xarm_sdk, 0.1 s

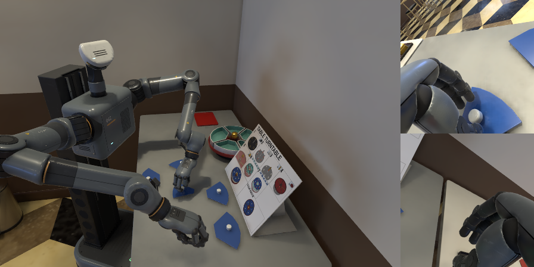R 600 -396 203, 16 2 -99, 98 12 16, 26, tips 16 25 123, 25 68 124, 6 68 124, -13 40 67. L 428 -19 42, 0 0 -100, 19 98 0, 31, tips 17 -23 123, 26 -71 125, 6 -71 124, -13 -40 66. Base. Camera 752 -849 841, -24 83 -51, 96 29 2
right.set_servo_cartesian([599.6, -395.7, 203.1, 170.7, -0.2, 96.9])
right.set_gripper_position(230)
right.move_thumb(16.3, 25.4, 123.4)
right.move_index(25.4, 68.0, 124.3)
right.move_middle(5.6, 67.8, 124.2)
right.move_ring(-13.1, 40.4, 66.8)
left.set_servo_cartesian([427.7, -18.6, 41.8, 180.0, -0.1, 169.3])
left.set_gripper_position(277)
left.move_thumb(17.0, -22.9, 123.3)
left.move_index(25.7, -70.8, 124.5)
left.move_middle(5.6, -70.7, 124.3)
left.move_ring(-13.1, -40.3, 66.3)
base.move(0.0, 0.0, 0.0)

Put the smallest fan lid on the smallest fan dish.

right.set_servo_cartesian([599.5, -395.6, 203.1, 170.7, -0.2, 96.9])
right.set_gripper_position(231)
right.move_thumb(16.4, 25.2, 123.0)
right.move_index(25.8, 67.9, 124.3)
right.move_ring(-13.1, 40.4, 66.9)
left.set_servo_cartesian([427.8, -18.9, 28.7, 180.4, 0.1, 169.3])
left.set_gripper_position(216)
left.move_thumb(17.0, -25.3, 123.3)
left.move_index(25.7, -65.8, 124.5)
left.move_middle(5.6, -65.7, 124.3)
left.move_ring(-13.3, -39.9, 66.1)
